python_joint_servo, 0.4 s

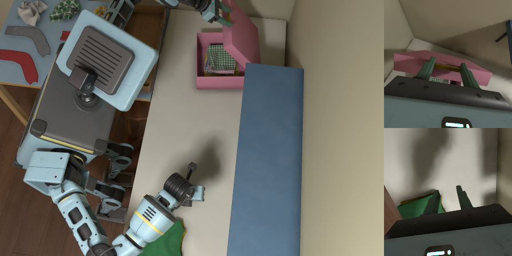R joints 130 54 -86 110 95 -85 -34, 518 -228 993, 21 17 -96, 98 0 21, 40. L joints 148 81 -92 108 73 -70 36, 565 486 1130, 78 10 -62, 13 -99 0, 60. Torso joints 366. Base. Camera 578 -639 2399, -7 43 -90, 99 13 -1
right.servo_j([2.274, 0.941, -1.500, 1.927, 1.664, -1.476, -0.590])
right.gripper.move(0.040)
left.servo_j([2.585, 1.415, -1.611, 1.883, 1.268, -1.225, 0.624])
left.gripper.move(0.060)
torso.move(0.366)
base.move(0.000, 0.000, 0.000)

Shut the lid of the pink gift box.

right.servo_j([2.274, 0.942, -1.500, 1.929, 1.664, -1.476, -0.590])
left.servo_j([2.585, 1.416, -1.610, 1.885, 1.270, -1.231, 0.616])
left.gripper.move(0.058)
